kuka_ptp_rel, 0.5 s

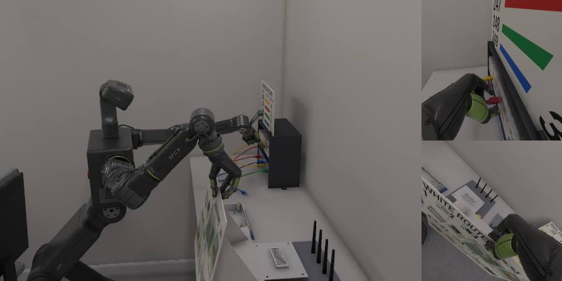R joints 159 77 -114 66 90 -115 -13, 321 -591 374, -27 1 -96, 96 0 -27, 0, tips 15 36 124, 21 49 125, 4 48 124, -12 45 120, -28 48 109. L joints 82 17 -58 47 17 -88 120, 747 294 185, 60 -4 -80, -2 -100 3, 15, tips 13 -28 124, 15 -72 126, 6 -44 65, -10 -41 59, -22 -41 53. Torso joints 345. Base. Camera 71 -1679 905, 20 93 -32, 98 -21 -2

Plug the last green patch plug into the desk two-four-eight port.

L: PTP_REL {A1 -0.69, A2 5.33, A3 1.88, A4 13.18, A5 1.65, A6 -7.04, A7 -1.70}
L: GRIP(17.5)
L: SET_thumb({thumb_x 0.6, thumb_y -2.7, thumb_z 0.9})
L: SET_index({index_x -0.1, index_y 3.7, index_z -0.3})
L: SET_middle({middle_x 0.0, middle_y 0.6, middle_z 7.0})
L: SET_ring({ring_x -0.6, ring_y -1.5, ring_z 3.3})
L: SET_little({little_x 0.0, little_y 0.5, little_z 3.7})
